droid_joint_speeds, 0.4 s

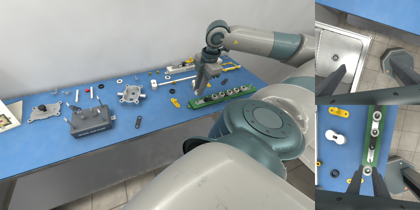R joints 89 105 -82 135 -85 95 -35, 296 -521 103, 0 1 -100, -90 43 0, 26. L joints -10 120 23 108 122 -91 27, 450 474 307, 0 0 -100, 0 -100 0, 128. Torso joints 691. Base. Head -44 49. Camera 108 -55 532, 46 -45 -76, -70 -72 0

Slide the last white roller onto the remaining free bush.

[-0.08, 0.21, -0.11, -0.13, -0.11, -0.16, -0.35, 0.99, -0.01, 0.00, 0.00, 0.00, 0.00, 0.00, 0.00, 0.00, 0.000, 0.000, 0.000, 0.000, 0.00, 0.00]
